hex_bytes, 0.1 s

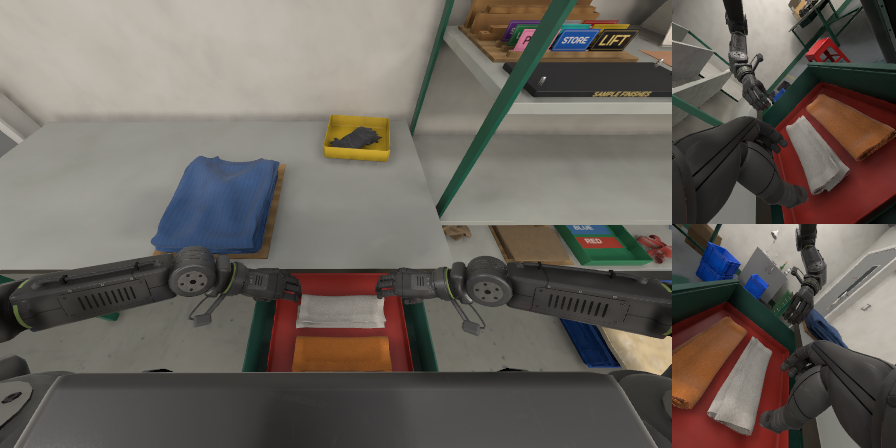R 137 535 165, -22 97 6, -96 -22 17, 55, tips 12 5 104, 17 73 105, 3 73 105, -10 73 102, -23 73 92. L -127 529 163, 17 98 7, -99 17 1, 55, tips 12 -6 105, 17 -73 105, 3 -74 105, -11 -73 102, -23 -75 92. Base. Head 0 54. Camera 685, 0 81 58, 100 0 0

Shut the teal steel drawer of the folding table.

8007FB7CD7D87F18424FA8008008008008008008008008008008008008008008007FF81E7CE80080080050C800800800800800800800800800800800800800800800800800800800800
